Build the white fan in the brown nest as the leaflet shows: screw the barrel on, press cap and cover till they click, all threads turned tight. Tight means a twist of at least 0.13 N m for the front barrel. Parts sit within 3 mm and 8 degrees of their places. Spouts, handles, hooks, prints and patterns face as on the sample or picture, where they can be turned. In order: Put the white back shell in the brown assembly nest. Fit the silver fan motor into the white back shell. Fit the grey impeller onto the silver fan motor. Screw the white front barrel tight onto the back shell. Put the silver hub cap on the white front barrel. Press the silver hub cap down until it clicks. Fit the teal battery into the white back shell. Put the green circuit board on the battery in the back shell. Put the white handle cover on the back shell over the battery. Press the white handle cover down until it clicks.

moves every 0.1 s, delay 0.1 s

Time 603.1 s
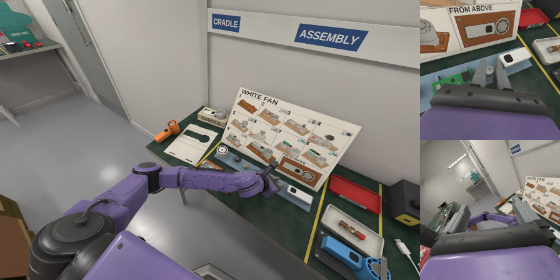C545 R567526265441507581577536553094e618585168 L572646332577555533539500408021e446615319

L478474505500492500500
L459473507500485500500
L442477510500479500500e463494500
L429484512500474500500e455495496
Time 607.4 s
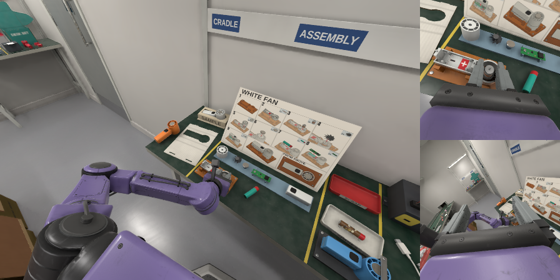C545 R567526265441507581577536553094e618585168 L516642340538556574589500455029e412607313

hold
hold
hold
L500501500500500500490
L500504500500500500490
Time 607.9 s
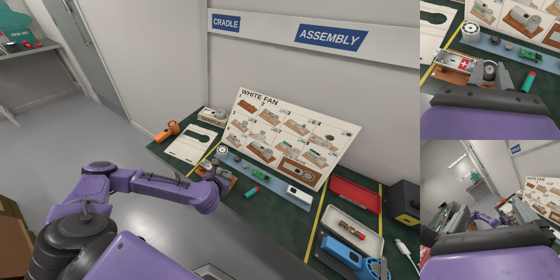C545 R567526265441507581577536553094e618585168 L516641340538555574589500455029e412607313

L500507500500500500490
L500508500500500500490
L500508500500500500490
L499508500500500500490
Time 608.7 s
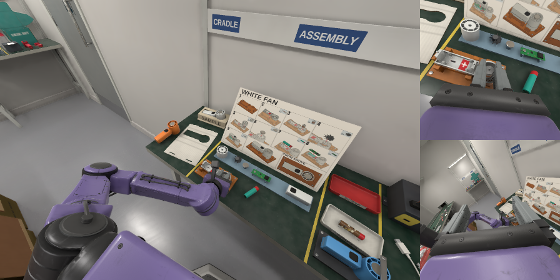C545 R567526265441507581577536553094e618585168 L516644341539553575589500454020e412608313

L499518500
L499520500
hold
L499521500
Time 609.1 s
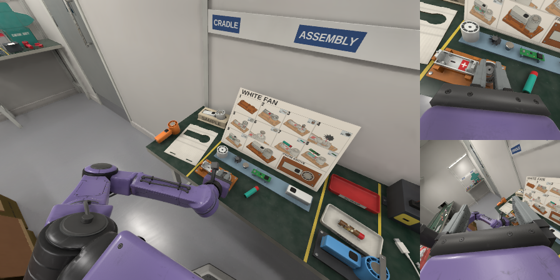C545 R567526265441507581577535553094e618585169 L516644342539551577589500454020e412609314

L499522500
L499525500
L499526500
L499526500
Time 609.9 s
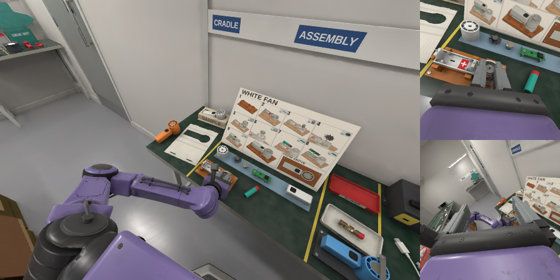C545 R567526265441507581577535553094e619585169 L516645342540550577589500454020e412609314

hold
hold
L499521501
hold
L499521501
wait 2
L499516501
L499512501
L499509501
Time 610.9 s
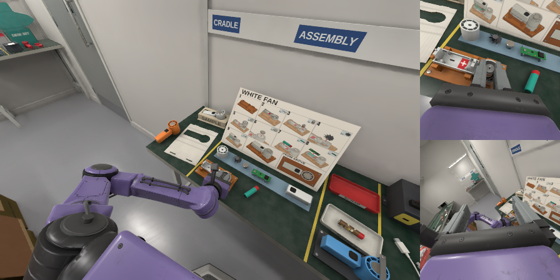C545 R567526265441507581577535553094e618585169 L516645341539551577589500454020e412609314

L499506501
L499505501
hold
hold
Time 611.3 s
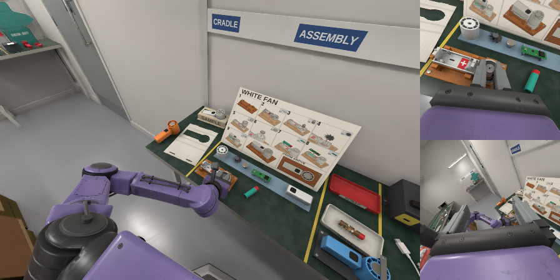C545 R567526265441507581577536553094e618585168 L516645341539554575589500454020e412608313

L499503500
L499502500499500501510
L499502500499500501506
hold
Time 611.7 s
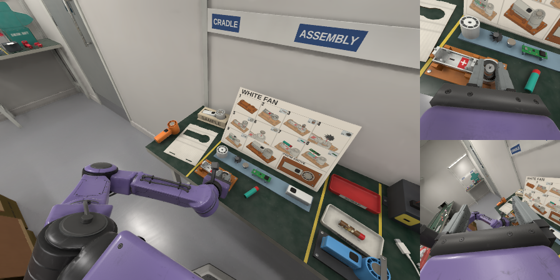C545 R567526265441507581577536553094e618585168 L516645340538555575589500454026e412608313

hold
L500501500
L500498500
L501493502500499500500
L505486507500497500500
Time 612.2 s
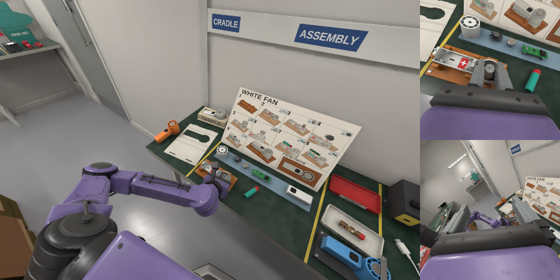C545 R567526265441507581577536553094e618585168 L516645340538555574589500455026e412608313

L511481515500493500500
L520484528499488500500
L529491540499483500535e551510516
L534501548499480500500e560512514
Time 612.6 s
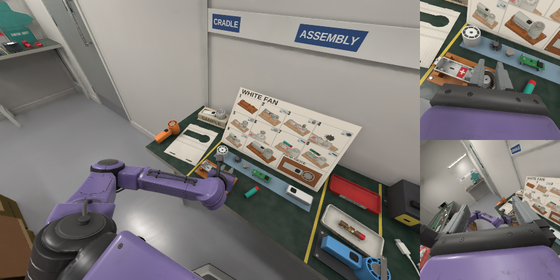C545 R567526265441507581577536553094e618585168 L521640348529555578594500465032e422609318

L535509550500480500500e562512510
L529514543500483500500e553509505
L521517534500487500500e540508501
L512515522
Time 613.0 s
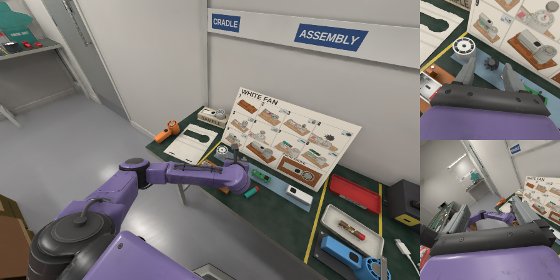C545 R567526265441507581577536553094e618585168 L531644363513556582599500485061e439612320

L506512513500496499500
L502507506
hold
hold
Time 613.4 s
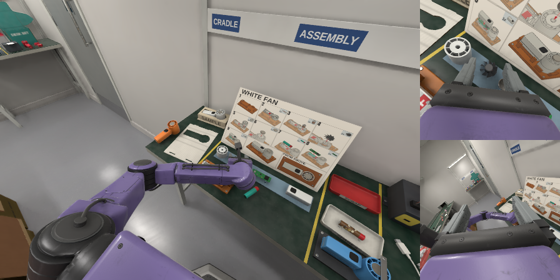C545 R567526265441507581577536553094e618585168 L533647366510556582599499488061e443613320

hold
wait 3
L500506504
L501512508
L501515509
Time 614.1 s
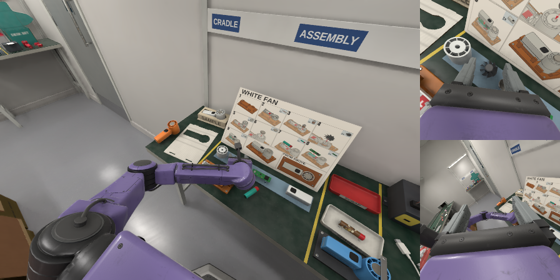C545 R567526265441507581577536553094e618585168 L532648367510556582599499488061e443614319

L502513507
hold
L500503502500500500480
hold
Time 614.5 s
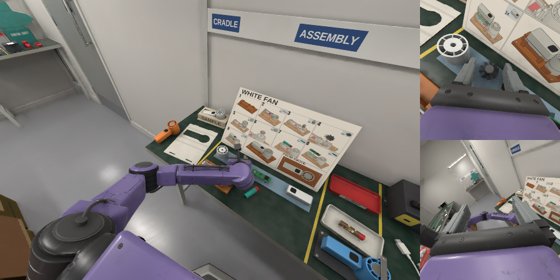C545 R567526265441507581577536553094e618585168 L533651369510556582599499488043e444615319

L499501500
L500501500500500501496
L500500500
L500497500
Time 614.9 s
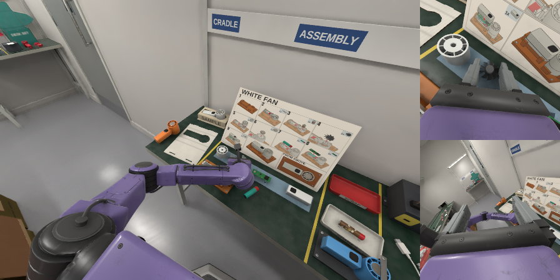C545 R567526265441507581577536553094e618585168 L533651369510556582599500488043e444615319

L499492499500502500500
L497482494500506500500
L493473488500513500500
L487469477500523500500
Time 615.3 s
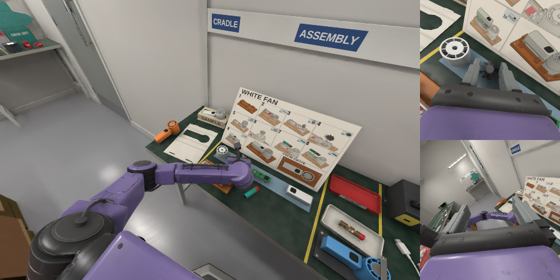C545 R567526265441507581577536553094e618585168 L532647367514556582598500483043e440613320

L481471468500533500500e431485493
L476477460500540500500e418480485
L474481455500544500500e414472478
L473485452500545500500
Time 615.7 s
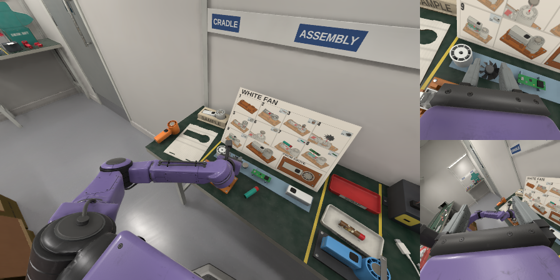C545 R567526265441507581577536553094e618585168 L525638356545556570584500446043e417607316

L474489452500544500500
L478496458500537499500
L483502468499529499500
L490507480499518499500
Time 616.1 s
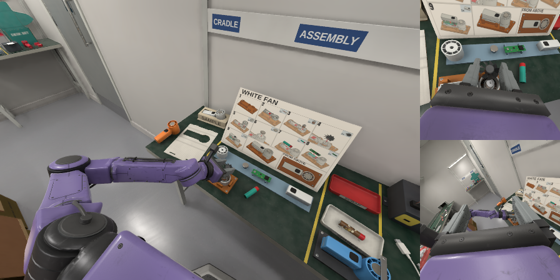C545 R567526265441507581577536553094e618585168 L518636342570556544553501415043e397593309

L494508490499510500500
L498507496
hold
L500502500
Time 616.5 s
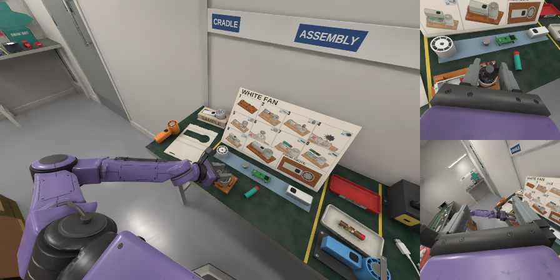C545 R567526265441507581577536553094e618585168 L516638339574556537545500411043e394591307

hold
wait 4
L500501500
L500503500
L500505500
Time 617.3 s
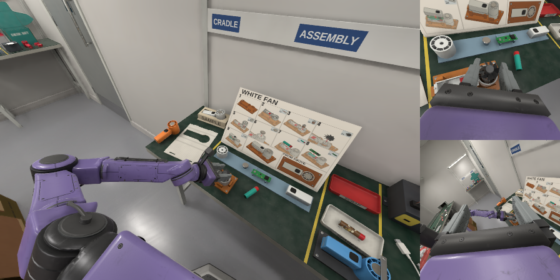C545 R567526265441507581577536553094e618585168 L516638340574556537545500411043e394591307

L500506500
L500506500
L500506500
L499509500
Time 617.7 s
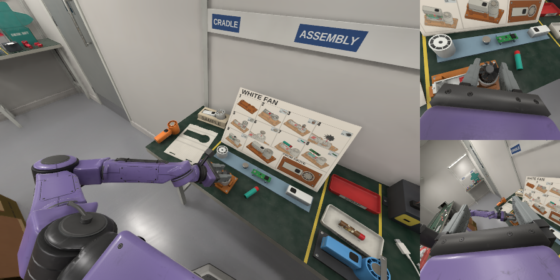C545 R567526265441507581577536553094e618585168 L517640340574555538545500411043e395592307

L499511500
L500509501
hold
hold
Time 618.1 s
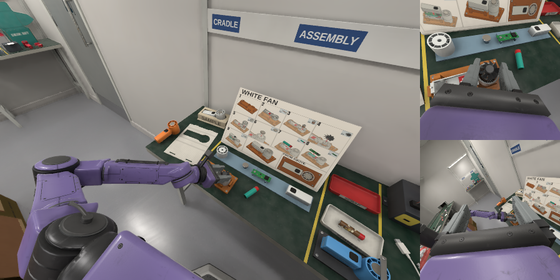C545 R567526265441507581577536553094e618585168 L517641340574555538545500411043e395592307

hold
L500502500
L500501500499500501510
L500500500499500501509
L500500501
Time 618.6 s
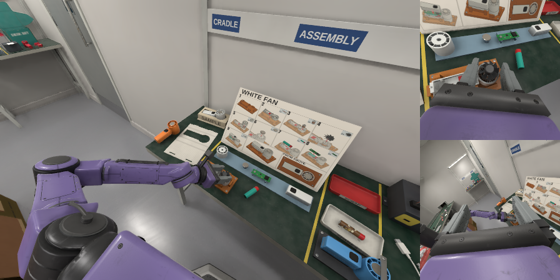C545 R567526265441507581577536553094e618585168 L516642339574556537545500411052e395592307

L500499500500500500500
L500498500
L500491500
L499485500
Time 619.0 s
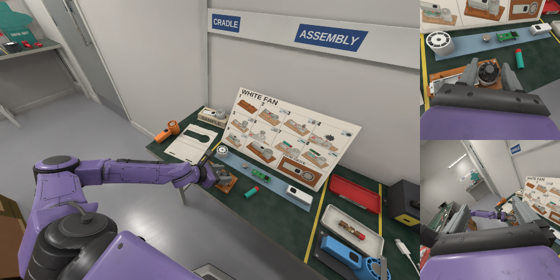C545 R567526265441507581577536553094e618585168 L516641340574556537545500411052e395592307

L499486500
hold
L500497500
hold
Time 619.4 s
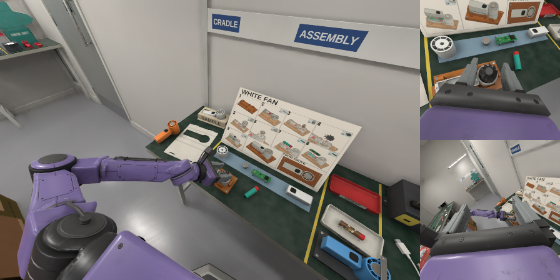C545 R567526265441507581577536553094e618585168 L516637339574556537545500411052e394590307

hold
hold
L500500499500500500460
L500500499500500500460
L500500499500500500466
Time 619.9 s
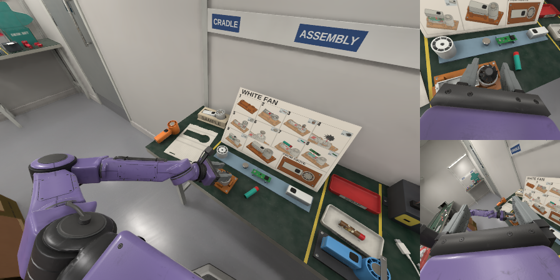C545 R567526265441507581577536553094e618585168 L516637339574556537545500411019e394590307

L500500500
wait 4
L500503500
L500508500
L500513500
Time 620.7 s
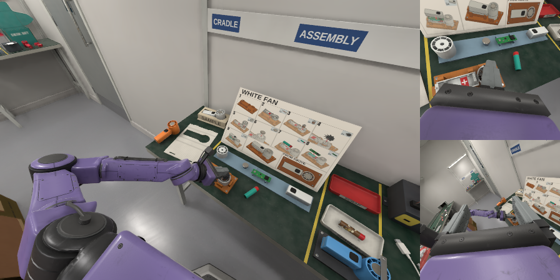C545 R567526265441507581577536553094e618585168 L516638339574556537545500411000e394591307

L500515500
L499518500
L499519501
L498519502
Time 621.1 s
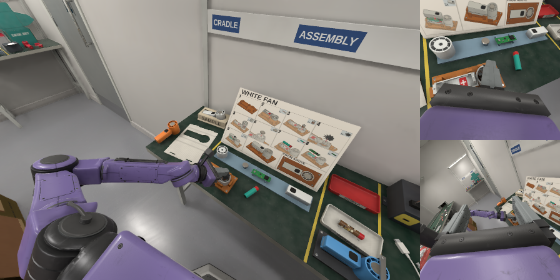C545 R567526265441507581577535553094e618585169 L517639340576553538544501410000e394592308

hold
hold
hold
hold
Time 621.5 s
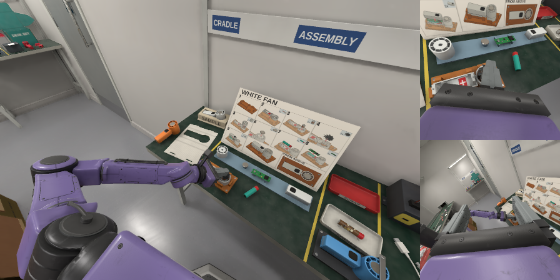C545 R567526265441507581577535553094e618585169 L517639340576552538544501410000e394592308

L498520503
L498522503
hold
hold
hold
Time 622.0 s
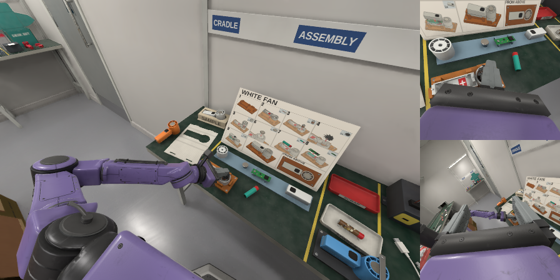C545 R567526265441507581577535553094e618585169 L517639340577552538544502410000e394592308

hold
L498512503
L498502503
L498497504496498505500
L499494506497497505500
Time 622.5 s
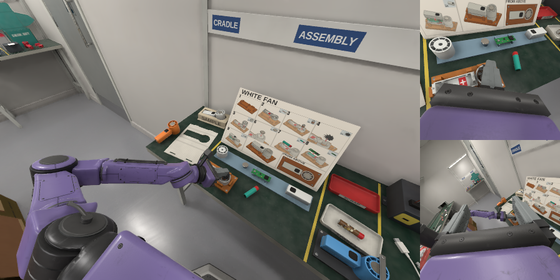C545 R567526265441507581577536553094e618585169 L516638340575554538545500411000e394591308

L500489511496493507500
L499487518494488511500
L498491529489480517500
L497499539484474521540
